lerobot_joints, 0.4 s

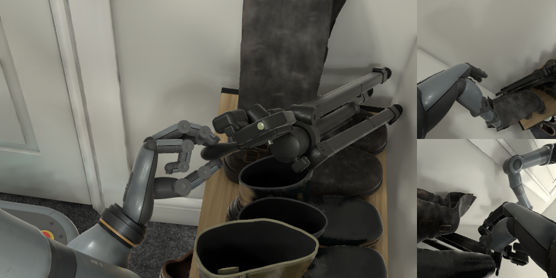R joints 53 26 -124 52 -97 -87 123, 514 -6 207, 90 44 4, -38 73 57, 14, tips 16 31 123, 25 61 125, 6 63 125, -13 42 57. L joints 34 13 -2 119 10 -115 17, 566 222 515, 0 0 -100, -100 0 0, 96, tips 17 13 122, 29 -106 124, 6 -107 125, -18 -107 121. Torso joints 711. Camera 567 -536 944, -6 60 -80, 99 14 3
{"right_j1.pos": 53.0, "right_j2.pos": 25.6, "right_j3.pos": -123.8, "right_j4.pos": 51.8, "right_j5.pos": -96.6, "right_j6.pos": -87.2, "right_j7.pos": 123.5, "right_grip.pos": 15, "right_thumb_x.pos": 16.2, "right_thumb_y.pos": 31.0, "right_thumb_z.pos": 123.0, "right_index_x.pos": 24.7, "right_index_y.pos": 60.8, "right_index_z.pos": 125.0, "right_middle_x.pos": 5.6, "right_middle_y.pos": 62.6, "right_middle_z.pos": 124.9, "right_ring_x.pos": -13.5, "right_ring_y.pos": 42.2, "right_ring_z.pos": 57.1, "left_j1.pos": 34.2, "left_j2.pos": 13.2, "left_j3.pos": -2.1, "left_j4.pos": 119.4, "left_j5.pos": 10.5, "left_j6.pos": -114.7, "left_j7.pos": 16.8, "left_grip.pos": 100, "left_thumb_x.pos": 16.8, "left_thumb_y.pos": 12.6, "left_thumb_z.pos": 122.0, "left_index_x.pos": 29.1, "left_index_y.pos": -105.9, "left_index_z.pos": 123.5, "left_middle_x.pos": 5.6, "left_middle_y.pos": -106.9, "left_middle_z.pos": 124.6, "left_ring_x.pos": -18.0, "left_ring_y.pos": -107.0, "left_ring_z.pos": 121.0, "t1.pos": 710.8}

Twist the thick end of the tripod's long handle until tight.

{"right_j1.pos": 52.9, "right_j2.pos": 25.6, "right_j3.pos": -123.7, "right_j4.pos": 51.7, "right_j5.pos": -96.7, "right_j6.pos": -87.5, "right_j7.pos": 123.5, "right_grip.pos": 16, "right_thumb_x.pos": 16.1, "right_thumb_y.pos": 29.7, "right_thumb_z.pos": 123.1, "right_index_x.pos": 24.8, "right_index_y.pos": 62.1, "right_index_z.pos": 125.2, "right_middle_x.pos": 5.6, "right_middle_y.pos": 63.8, "right_middle_z.pos": 125.1, "right_ring_x.pos": -13.3, "right_ring_y.pos": 41.4, "right_ring_z.pos": 57.6, "left_j1.pos": 34.2, "left_j2.pos": 13.2, "left_j3.pos": -2.1, "left_j4.pos": 119.5, "left_j5.pos": 10.5, "left_j6.pos": -114.8, "left_j7.pos": 16.8, "left_grip.pos": 100, "left_thumb_x.pos": 16.8, "left_thumb_y.pos": 12.6, "left_thumb_z.pos": 122.0, "left_index_x.pos": 29.1, "left_index_y.pos": -105.9, "left_index_z.pos": 123.5, "left_middle_x.pos": 5.6, "left_middle_y.pos": -106.9, "left_middle_z.pos": 124.6, "left_ring_x.pos": -18.0, "left_ring_y.pos": -107.0, "left_ring_z.pos": 121.0, "t1.pos": 710.9}
